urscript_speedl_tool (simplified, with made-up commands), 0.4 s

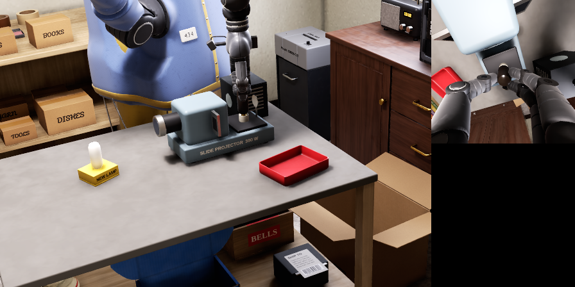R 21 676 1733, 1 100 0, -1 0 100, 19, tips 0 -22 176, 15 20 177, -15 19 178. Camera 824, -3 43 90, 100 8 0

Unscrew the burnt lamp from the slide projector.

speedl(in_tool([-0.003, 0.000, -0.001, 0.01, 0.00, -1.84]), a=5)
rq_move(248)
set_thumb([0.000, 0.000, 0.000])
set_index([0.000, 0.000, 0.000])
set_middle([0.000, 0.000, 0.000])
